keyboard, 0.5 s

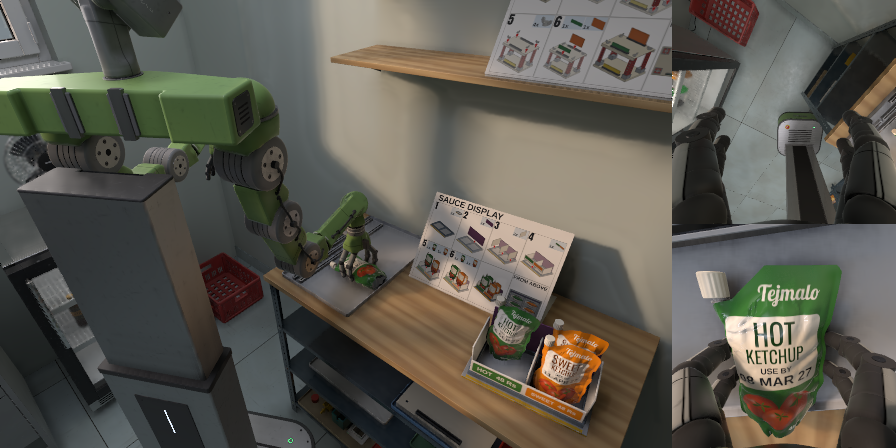R 35 911 1116, 5 100 -5, 74 0 67, 92, tips 18 -55 146, 18 52 146, -18 51 146, -18 -53 146. L -430 657 1372, 0 100 0, 97 0 -23, 126, tips 18 74 147, 18 -74 147, -18 -74 147, -18 74 147. Base. Camera 931, -3 54 84, 100 5 0

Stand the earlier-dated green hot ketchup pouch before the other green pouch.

R> r4 x24 thumb 0 8 0 index 0 -2 0 middle 0 -2 0 ring 0 0 1
